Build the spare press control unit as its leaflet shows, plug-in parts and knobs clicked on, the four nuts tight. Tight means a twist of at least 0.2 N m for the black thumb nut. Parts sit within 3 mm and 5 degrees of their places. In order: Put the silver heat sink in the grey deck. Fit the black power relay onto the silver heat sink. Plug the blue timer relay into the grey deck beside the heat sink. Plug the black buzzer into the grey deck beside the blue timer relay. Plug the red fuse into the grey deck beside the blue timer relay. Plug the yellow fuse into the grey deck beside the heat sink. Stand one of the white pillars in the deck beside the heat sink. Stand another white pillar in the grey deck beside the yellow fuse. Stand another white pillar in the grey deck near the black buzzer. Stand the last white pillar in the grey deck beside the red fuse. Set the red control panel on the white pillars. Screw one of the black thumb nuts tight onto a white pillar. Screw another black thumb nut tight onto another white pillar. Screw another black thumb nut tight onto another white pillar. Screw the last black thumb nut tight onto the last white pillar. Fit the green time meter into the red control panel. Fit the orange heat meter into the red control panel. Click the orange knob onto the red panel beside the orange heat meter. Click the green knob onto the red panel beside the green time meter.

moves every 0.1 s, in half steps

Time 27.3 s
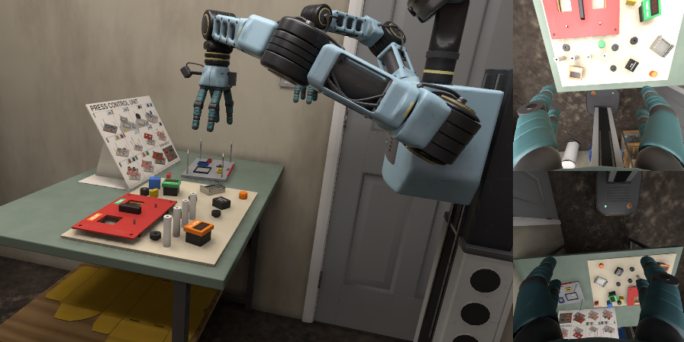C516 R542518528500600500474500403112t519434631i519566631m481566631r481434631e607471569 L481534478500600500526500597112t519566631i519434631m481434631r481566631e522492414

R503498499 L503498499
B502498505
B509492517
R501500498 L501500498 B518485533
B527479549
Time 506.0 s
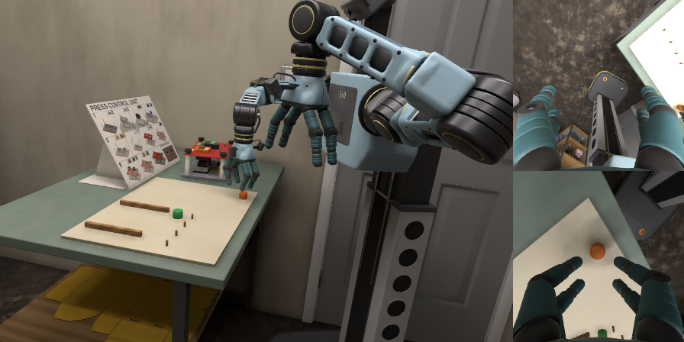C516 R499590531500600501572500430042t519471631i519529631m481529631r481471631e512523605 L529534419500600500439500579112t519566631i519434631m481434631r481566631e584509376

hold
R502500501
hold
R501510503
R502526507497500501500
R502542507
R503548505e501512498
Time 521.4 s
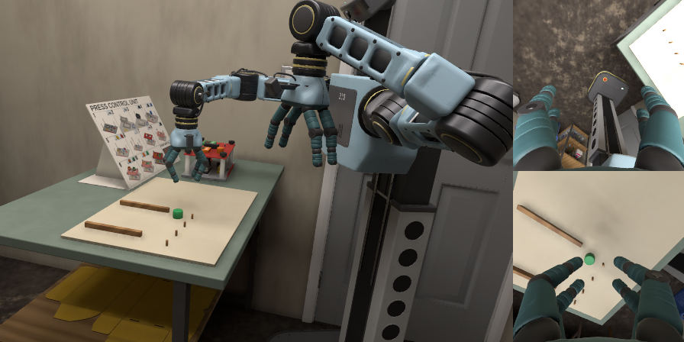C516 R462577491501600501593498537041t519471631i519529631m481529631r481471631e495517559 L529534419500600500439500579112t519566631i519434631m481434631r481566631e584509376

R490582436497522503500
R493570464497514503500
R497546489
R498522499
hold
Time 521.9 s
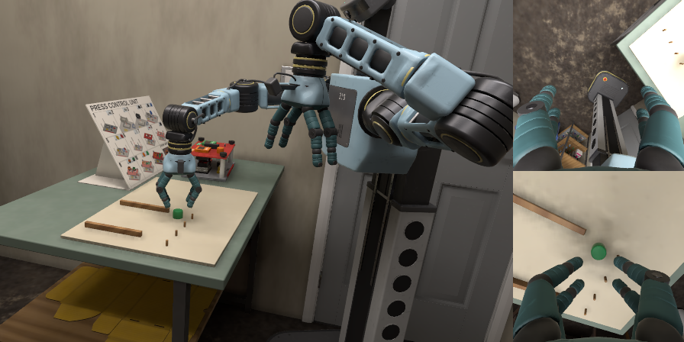C516 R460590482501600500596499527041t519471631i519529631m481529631r481471631e497524549 L529534419500600500439500579112t519566631i519434631m481434631r481566631e584509376

hold
hold
hold
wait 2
R503498505
hold
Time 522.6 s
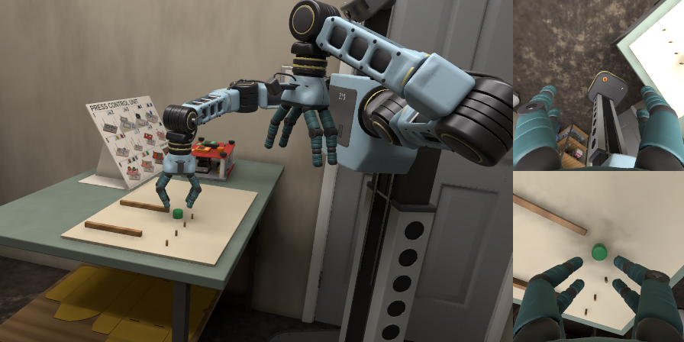C516 R460591482500600500596500527041t519471631i519529631m481529631r481471631e497524549 L529534419500600500439500579112t519566631i519434631m481434631r481566631e584509376

hold
R501500503
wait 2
R503516503
R504534501
R506548502
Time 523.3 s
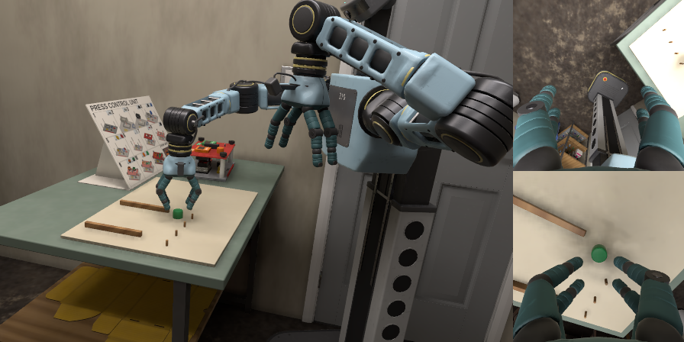C516 R460593482500600500596500527041t519471631i519529631m481529631r481471631e497525549 L529534419500600500439500579112t519566631i519434631m481434631r481566631e584509376

R504546501502500501500
R503532503
hold
hold
hold
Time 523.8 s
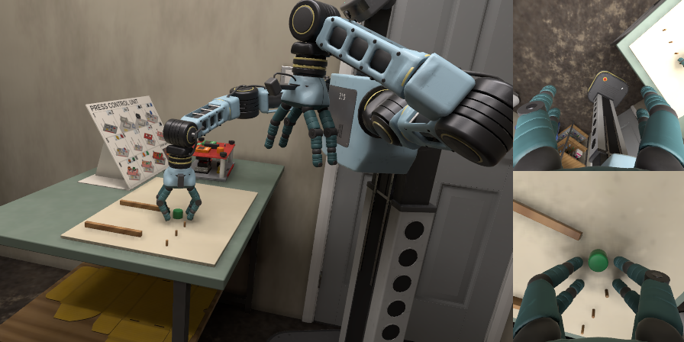C516 R461599482500600501596500527041t519471631i519529631m481529631r481471631e497528548 L529534419500600500439500579112t519566631i519434631m481434631r481566631e584509376

hold
R502498501t500511500i500489500m500488500r500511500
R502496501
Rt500505500i500498499m500496500r500505500
Rt500507498i500487496m500489497r500512497
Rt500515494i500474489m500477490r500523490
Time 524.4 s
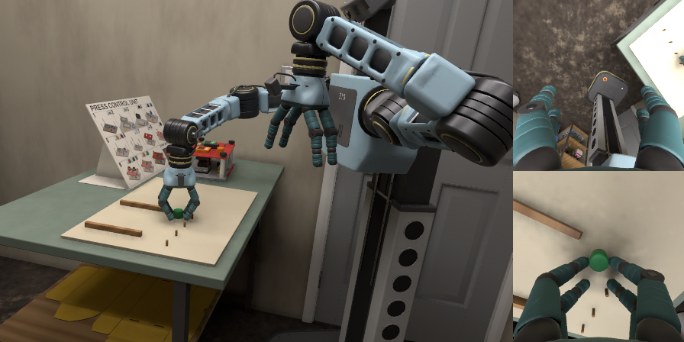C516 R461599482500600501596500527026t519480631i519522631m481520631r481479631e497528548 L529534419500600500439500579112t519566631i519434631m481434631r481566631e584509376

Rt500523489i500464481m500467481r500533482
Rt500522490i500467483m500475486r500524487
Rt500521491i500468484m500484491r500516492
Rt500519493i500470486m500486494r500513494
Rt500517493i500472487m500488494r500512494
Rt500516494i500473488m500489494r500511495
Rt500515495i500475489m500491495r500509496
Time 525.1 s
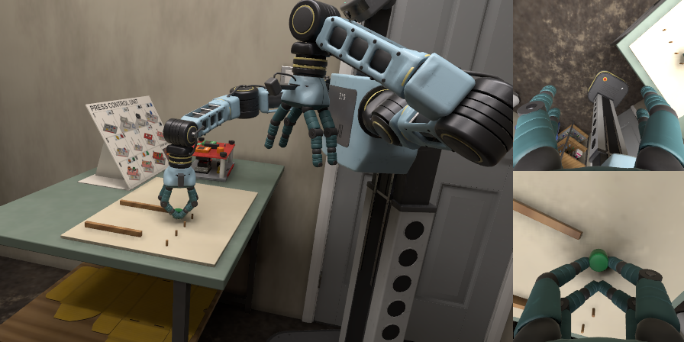C516 R461599482500600501596500527021t519482630i519519631m481505626r481494626e497528548 L529534419500600500439500579112t519566631i519434631m481434631r481566631e584509376

Rt500513496i500477491m500493497r500507497
Ri500478491m500494497r500506497
Rt500512496i500480492m500495498r500505498
Rt500511496i500482493m500497498r500503498
R501494503t500510497i500483494m500498499r500502499
R501484503t500509497i500484494m500499499r500501499
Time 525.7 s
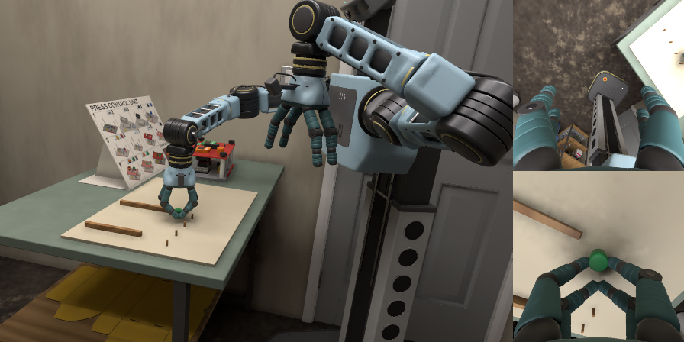C516 R461599482500600501596500527021t519481630i519519631m481506627r481493627e497528548 L529534419500600500439500579112t519566631i519434631m481434631r481566631e584509376

R501472503
R501466503
R503464503t500510497m500498499
R504464501
R501470503
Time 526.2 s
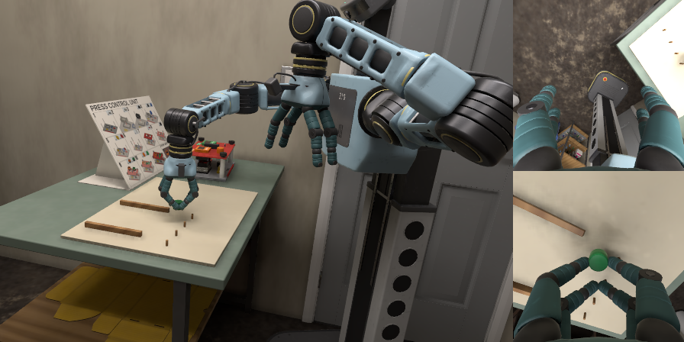C516 R461592482500600500596500527022t519481630i519519631m481506627r481493627e497525549 L529534419500600500439500579112t519566631i519434631m481434631r481566631e584509376

R501482503
hold
hold
hold
R498484520t500517493i500473488m500488494r500512494
R491466541498502499500t500526487i500462477m500477484r500523485
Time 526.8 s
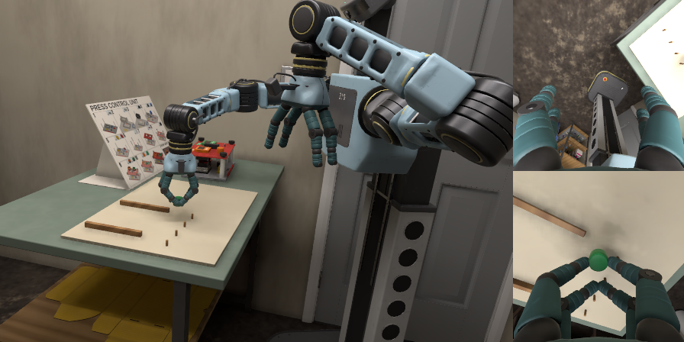C516 R460589483500600501596500527021t519482630i519519631m481505626r481494626e497523549 L529534419500600500439500579112t519566631i519434631m481434631r481566631e584509376

R482446572498504499500t500527486i500460475m500475483r500525483
R477434594498506499500i500459474
R476430612500506500500t500526487
R477430619500506500500m500476483
R482432625500506500500
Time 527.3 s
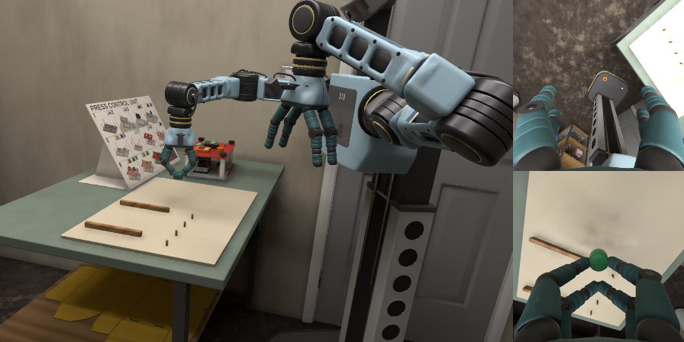C516 R455576504499600499597501523020t519483630i519518631m481505626r481495626e496517568 L529534419500600500439500579112t519566631i519434631m481434631r481566631e584510376

R485438628501506498500
R489446633501508498500
R493454637501508498500
R498462639501508498500
R502470640501506498500
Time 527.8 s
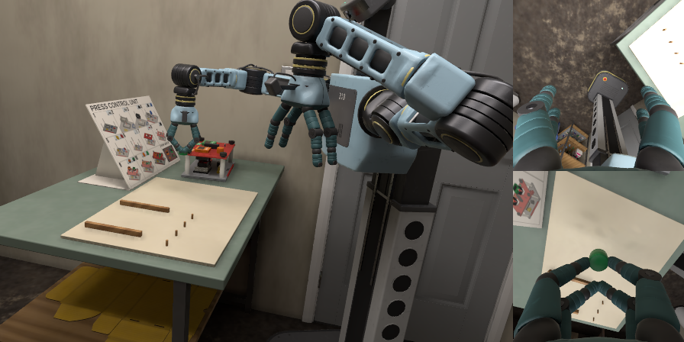C516 R453565532499600499598501518020t518483630i519518631m481505626r481495626e502513589 L529534419500600500439500579112t519566631i519434631m481434631r481566631e584510376

R508480642501508498500
R514488644500508500500
R520494644500508500500
R524498643501506498500
R529502640499506497500
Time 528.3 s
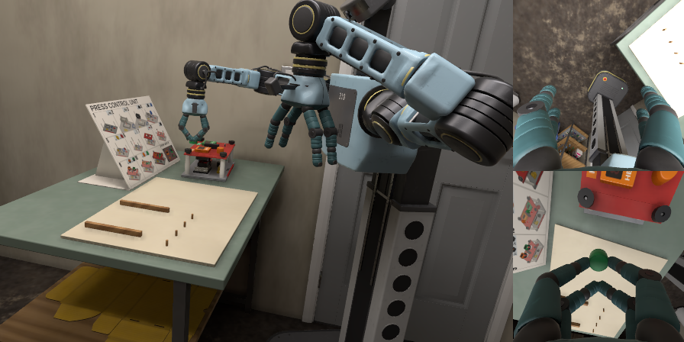C516 R456563561499600498599501513020t518483630i519518631m481505626r481495626e515514609 L529534419500600500439500579112t519566631i519434631m481434631r481566631e584510376

R532504639499508497500
R537504637501508498500
R541504636501508498500
R546506633500506500500
R551508633500506500500
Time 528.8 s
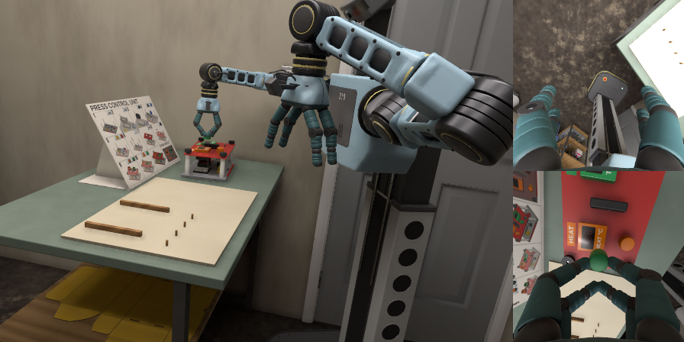C516 R464564590499600496600501507020t518483630i519518631m481505626r481495626e532516622 L529534419500600500439500579112t519566631i519434631m481434631r481566631e584510376

R553510631500506500500
R557512628501508498500
R558516624501508498500
R557522614
R543534582502504501500
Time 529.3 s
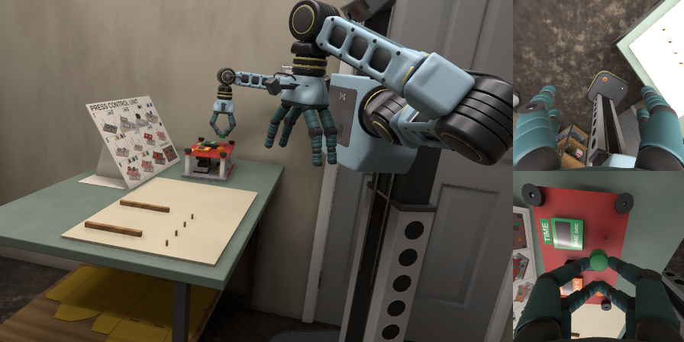C516 R475568617499600496600501503020t518483630i519518631m481505626r481495626e550517628 L529534419500600500439500579112t519566631i519434631m481434631r481566631e584509376

R525540546
R511532516
hold
R503504499
Rt500526488i500458473
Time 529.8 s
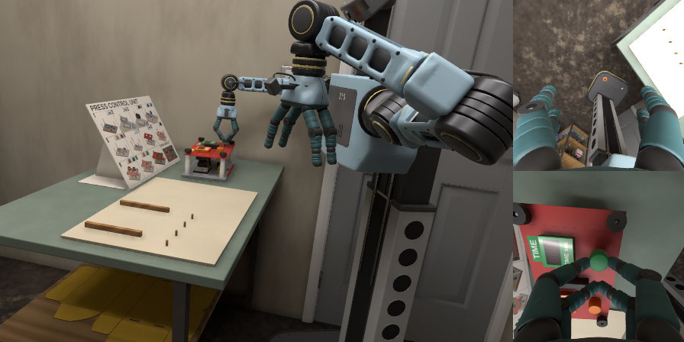C516 R477573621499600497600501502020t518483630i519518631m481505626r481495626e554517629 L529534419500600500439500579112t519566631i519434631m481434631r481566631e584509376

hold
hold
hold
hold
R501498496
R502498494
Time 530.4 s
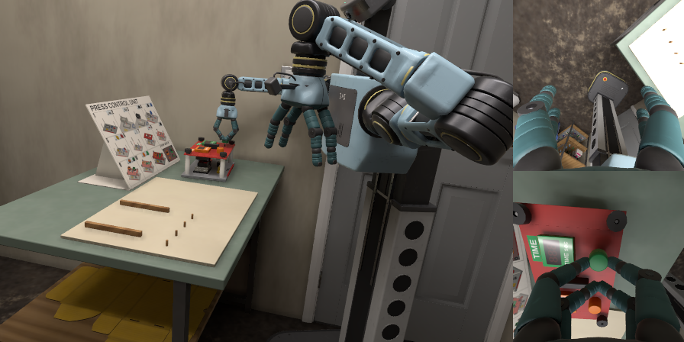C516 R477573620499600497600501502019t518483630i519518631m481505626r481495626e554517629 L529534419500600500439500579112t519566631i519434631m481434631r481566631e584509376

hold
hold
hold
R502506501501502498500
R502512501
R502516501
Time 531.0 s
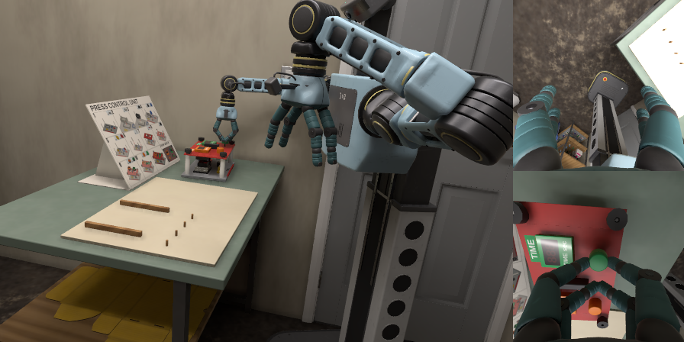C516 R477575620500600497600500501019t518483630i519518631m481505626r481495626e554517629 L529534419500600500439500579112t519566631i519434631m481434631r481566631e584509376

R502514501
hold
R502504501
hold
hold
R503498499
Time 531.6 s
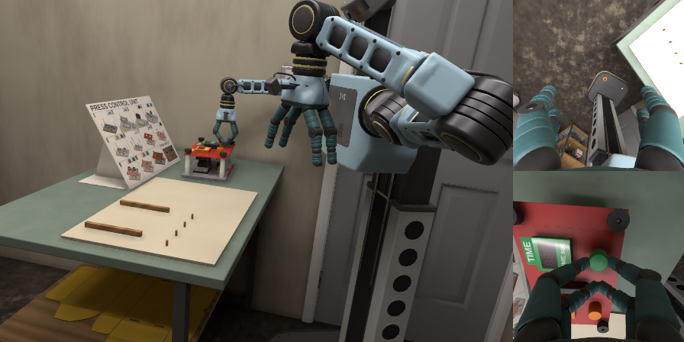C516 R477576620500600497600500501019t518483630i519518631m481505626r481495626e553518629 L529534419500600500439500579112t519566631i519434631m481434631r481566631e584509376

hold
R503500499
R503504499
R503510499
R502512501
R502512501
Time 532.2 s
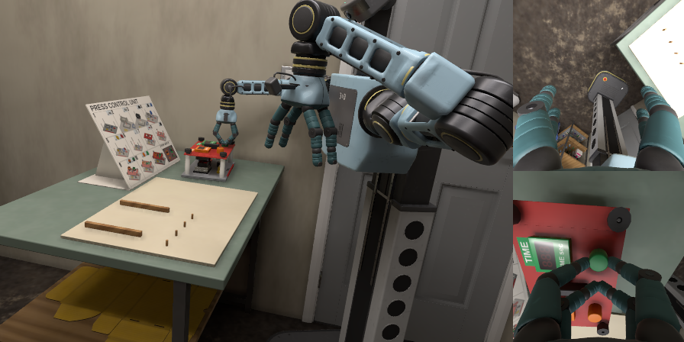C516 R477578620500600497600500501020t518483630i519518631m481505626r481495626e553518629 L529534419500600500439500579112t519566631i519434631m481434631r481566631e584509376

R502514501
R502516501499500497500
R502520501
R502522501
hold
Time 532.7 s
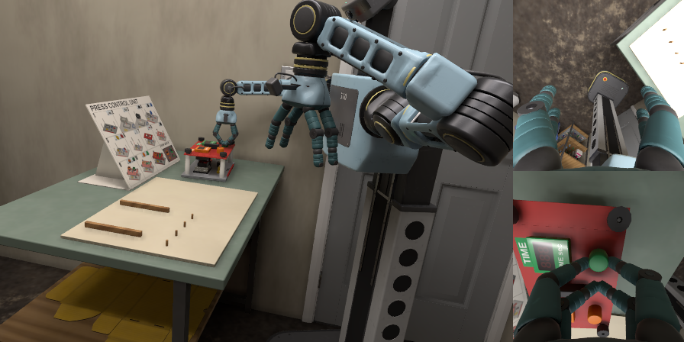C516 R477578620500600498600500501020t518482630i519518631m481505626r481495626e553518629 L529534419500600500439500579112t519566631i519434631m481434631r481566631e584509376

Rt500527486i500459474
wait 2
R502510501
R502502501
R502496501
R502490501
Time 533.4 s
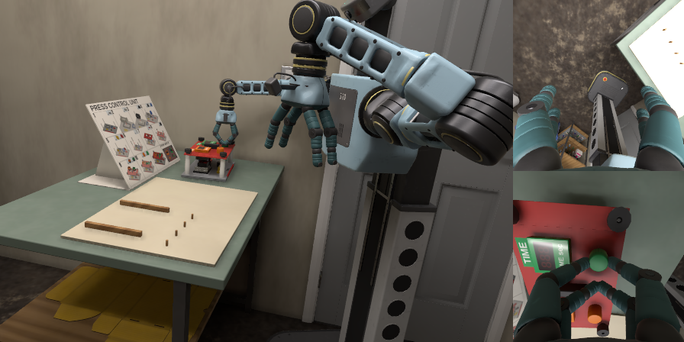C516 R477578620501600497600499501019t518483629i519518631m481505626r481495626e553518629 L529534419500600500439500579112t519566631i519434631m481434631r481566631e584509376

R502490501
R502490501
hold
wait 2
Rt500514495i500477490m500487493r500513493
Rt500499500i500499500m500499500r500499500
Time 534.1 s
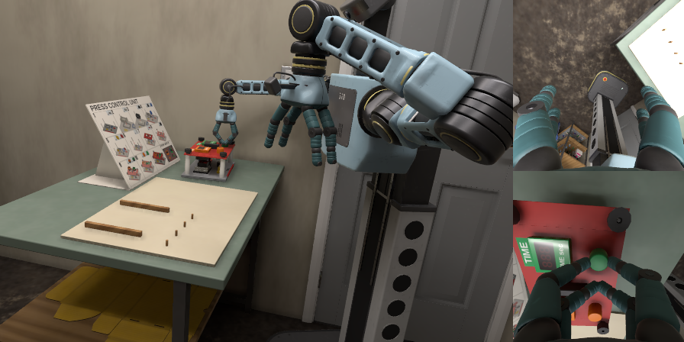C516 R477577620501600496600499501020t518483630i519519631m481505626r481495626e553518629 L529534419500600500439500579112t519566631i519434631m481434631r481566631e584509376

Rt500498500i500502500m500502500r500498500
Rt500496500i500504500m500504500r500496500
Rt500489500i500510499m500516502r500486502
R503500499t500485501i500513500m500522504r500480504
Rt500490501i500510500m500520504r500481504
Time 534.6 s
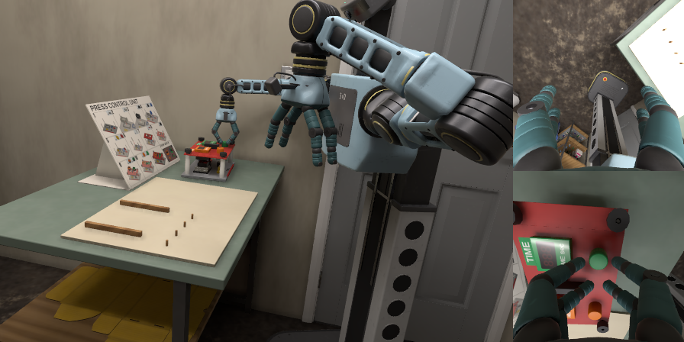C516 R477576620501600497600499501035t518475630i519526631m481514628r481486628e553517629 L529534419500600500439500579112t519566631i519434631m481434631r481566631e584509376

Rm500514502r500486502
Rm500508501r500492501
hold
R503490499r500497500
R503474499r500498500
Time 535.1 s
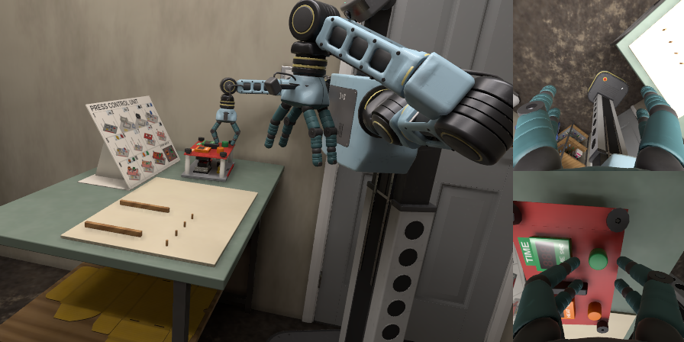C516 R477577620501600497600499501049t518467631i519533631m481532631r481469631e553517629 L529534419500600500439500579112t519566631i519434631m481434631r481566631e584509376

R503450499m500501500
R503428499
R502412501
R502402501
R502410501
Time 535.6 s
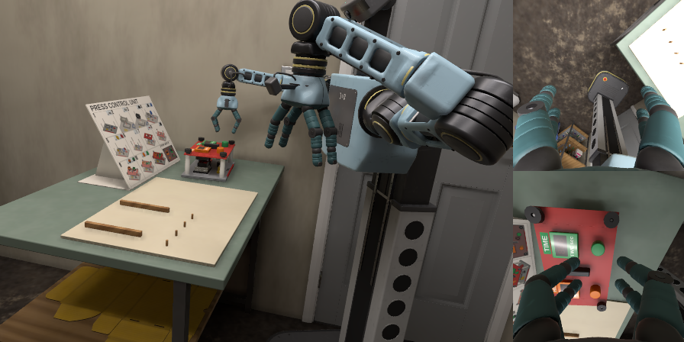C516 R477562620500600497600500501050t518467631i519533631m481533631r481467631e553517629 L529534419500600500439500579112t519566631i519434631m481434631r481566631e584509376

R503426499
R501450498
hold
hold
hold
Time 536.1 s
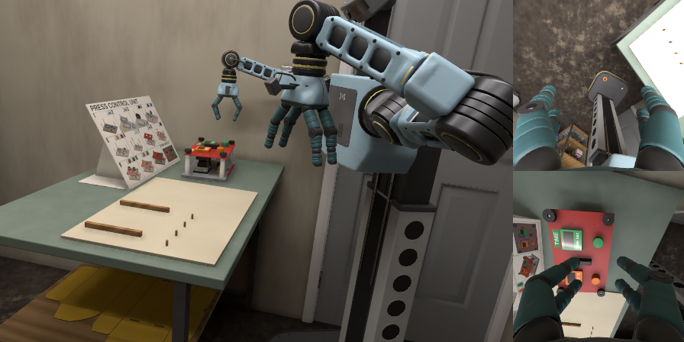C516 R477552620501600497600499501050t518467631i519533631m481533631r481467631e551516628 L529534419500600500439500579112t519566631i519434631m481434631r481566631e584509376

hold
hold
hold
hold
hold
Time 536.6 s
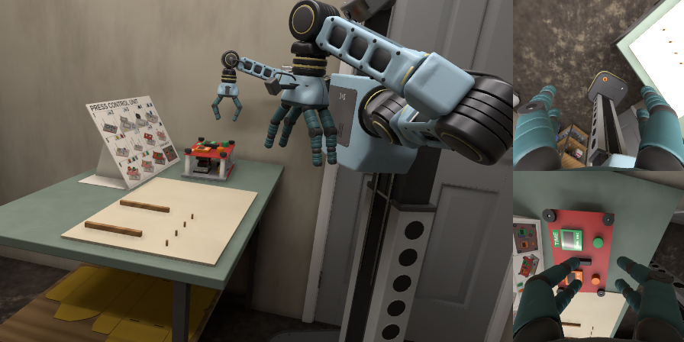C516 R477552620501600497600499501050t518467631i519533631m481533631r481467631e551516628 L529534419500600500439500579112t519566631i519434631m481434631r481566631e584509376

hold
hold
hold
hold
hold
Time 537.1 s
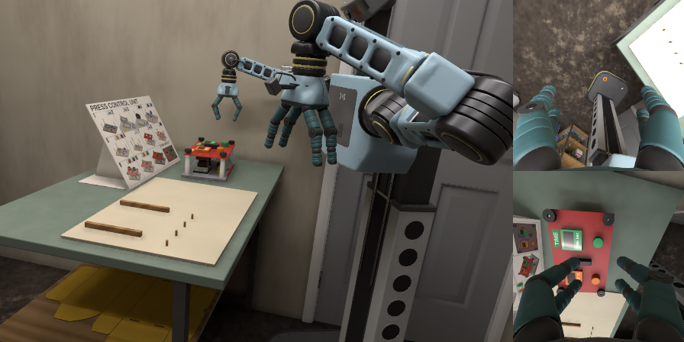C516 R477552620501600497600499501050t518467631i519533631m481533631r481467631e551516628 L529534419500600500439500579112t519566631i519434631m481434631r481566631e584509376

done
